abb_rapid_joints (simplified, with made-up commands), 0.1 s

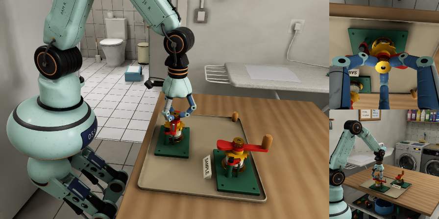R joints 12 13 114 4 43 -78, 396 -84 95, -1 1 -100, 45 89 1, 24, tips 0 -22 132, 16 9 132, -16 10 132. Torso joints 221. Base. Camera 436 -735 479, -10 87 -48, 99 13 2
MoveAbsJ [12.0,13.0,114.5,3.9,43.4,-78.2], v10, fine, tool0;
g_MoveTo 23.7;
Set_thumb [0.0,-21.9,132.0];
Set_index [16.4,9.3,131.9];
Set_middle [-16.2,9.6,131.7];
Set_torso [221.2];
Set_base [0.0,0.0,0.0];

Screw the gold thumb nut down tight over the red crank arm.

MoveAbsJ [12.3,12.9,114.6,4.3,43.5,-50.4], v20, fine, tool0;
g_MoveTo 8.9;
Set_thumb [0.0,-15.2,128.6];
Set_index [6.6,3.0,124.9];
Set_middle [-7.7,3.8,126.3];
Set_base [-0.1,0.0,0.0];
